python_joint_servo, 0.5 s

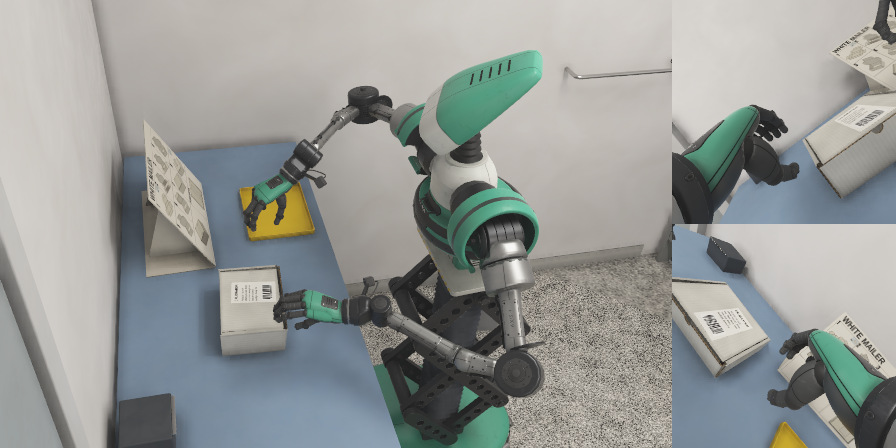R joints 66 72 -67 127 49 -53 43, 487 -186 1017, 20 5 -98, 92 34 21, 60, tips 15 9 124, 24 85 125, 7 85 125, -10 40 66, -21 39 60. L joints 3 58 -30 133 153 33 -104, 478 145 988, 68 -22 -70, -66 21 -72, 52, tips 15 -14 124, 21 -80 125, 4 -80 125, -12 -81 121, -28 -83 109. Torso joints 303. Base. Camera 659 1248 2150, -20 -76 -62, -97 23 3
right.servo_j([1.157, 1.258, -1.177, 2.220, 0.855, -0.927, 0.749])
right.gripper.move(0.060)
right.move_thumb(0.015, 0.009, 0.124)
right.move_index(0.024, 0.085, 0.125)
right.move_middle(0.007, 0.085, 0.125)
right.move_ring(-0.010, 0.040, 0.066)
right.move_little(-0.021, 0.039, 0.060)
left.servo_j([0.052, 1.021, -0.517, 2.313, 2.671, 0.583, -1.819])
left.gripper.move(0.052)
left.move_thumb(0.015, -0.014, 0.124)
left.move_index(0.021, -0.080, 0.125)
left.move_middle(0.004, -0.080, 0.125)
left.move_ring(-0.012, -0.081, 0.121)
left.move_little(-0.028, -0.083, 0.109)
torso.move(0.303)
base.move(0.000, 0.000, 0.000)

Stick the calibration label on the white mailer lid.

right.servo_j([1.103, 1.427, -1.136, 2.324, 0.711, -0.948, 1.015])
right.gripper.move(0.072)
right.move_thumb(0.015, 0.003, 0.124)
right.move_index(0.024, 0.091, 0.125)
right.move_middle(0.007, 0.091, 0.125)
left.servo_j([0.055, 1.020, -0.519, 2.313, 2.672, 0.585, -1.822])
left.move_thumb(0.015, -0.013, 0.124)
